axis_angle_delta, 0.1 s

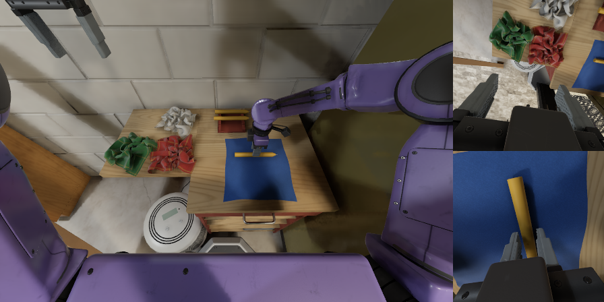R 501 -125 889, 0 0 -100, 100 0 0, 27. L 510 331 1266, 0 0 -100, 0 -100 0, 94. Base. Head 0 54. Camera 123 0 1411, 58 0 -81, 0 -100 0

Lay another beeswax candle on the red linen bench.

right position: 1.2 0.7 2.0; rotation: -0.16 -0.99 -0.01 1.5
left position: 0.0 0.0 0.0
base: 0.0 0.0 0.0
head: 0.0 -0.1
